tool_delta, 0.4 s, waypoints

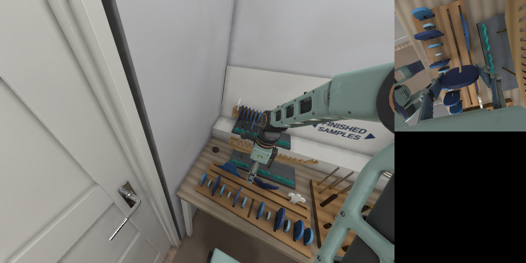R 249 539 359, 0 100 -1, 50 1 86, 90. Base. Camera 699, 0 64 77, 100 0 0

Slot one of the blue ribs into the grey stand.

R577625428500500495492 B500500500
